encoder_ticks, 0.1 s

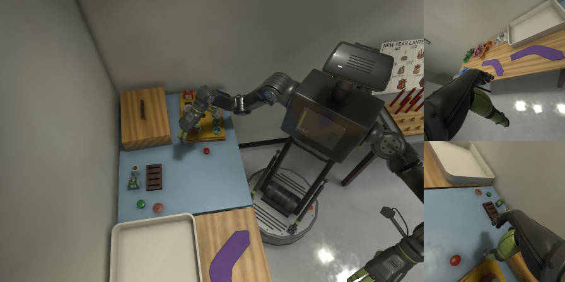R joints -10 29 48 129 44 -100 -3, 313 -464 181, 1 1 -100, 98 -21 1, 62, tips 15 8 124, 23 85 126, 6 85 125, -10 41 66, -21 39 60. L joints 47 69 -16 117 78 -91 17, 435 338 344, -1 1 -100, -96 29 1, 96, tips 15 12 123, 21 -106 124, 4 -106 125, -13 -107 122, -28 -104 102. Torso joints 461. Base. Camera 813 54 1236, -43 -34 -84, -62 78 0
1937,2380,2594,3521,2551,912,2020,62,15,8,124,23,85,126,6,85,125,-10,41,66,-21,39,60,2580,2830,1866,3375,2933,1013,2246,96,15,12,123,21,-106,124,4,-106,125,-13,-107,122,-28,-104,102,461,0,0,2048

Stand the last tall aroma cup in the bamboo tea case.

1937,2380,2594,3522,2551,912,2019,62,15,8,124,24,86,126,6,86,125,-10,41,66,-21,39,60,2580,2830,1866,3376,2933,1013,2247,96,15,12,123,21,-106,124,4,-106,125,-13,-107,122,-28,-104,102,461,0,0,2118
